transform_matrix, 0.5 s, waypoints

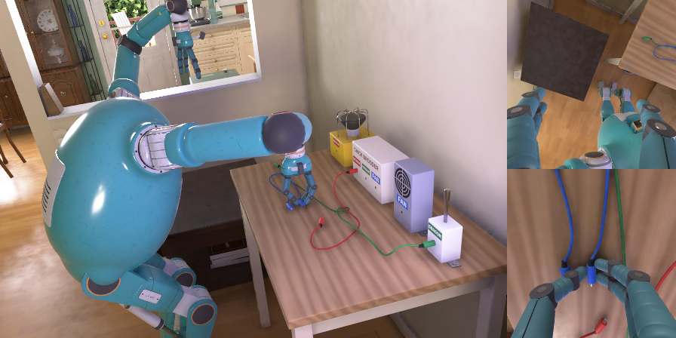R 433 -280 18, 0 -5 -100, 97 -24 1, 10, tips 0 -15 146, 12 13 147, -12 13 147. L 357 256 356, 0 0 -100, 0 -100 0, 126, tips 0 75 145, 12 -74 147, -12 -74 147. Base. Camera -169 -1236 665, 39 82 -42, 86 -49 -13
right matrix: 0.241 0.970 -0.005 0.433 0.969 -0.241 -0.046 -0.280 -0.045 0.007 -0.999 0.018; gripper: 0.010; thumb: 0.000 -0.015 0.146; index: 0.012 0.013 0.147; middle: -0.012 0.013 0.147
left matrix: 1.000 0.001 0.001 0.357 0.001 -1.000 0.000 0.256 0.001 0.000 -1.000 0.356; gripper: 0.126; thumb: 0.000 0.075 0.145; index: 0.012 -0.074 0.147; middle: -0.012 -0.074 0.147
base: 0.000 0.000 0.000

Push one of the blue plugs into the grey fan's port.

right matrix: 0.241 0.971 -0.010 0.432 0.969 -0.241 -0.046 -0.281 -0.047 0.001 -0.999 0.013; gripper: 0.000; thumb: 0.000 0.014 0.129; index: 0.012 -0.009 0.136; middle: -0.012 -0.009 0.137
left matrix: 1.000 0.000 0.000 0.357 0.000 -1.000 0.002 0.256 0.000 -0.002 -1.000 0.356
base: 0.000 0.000 0.001
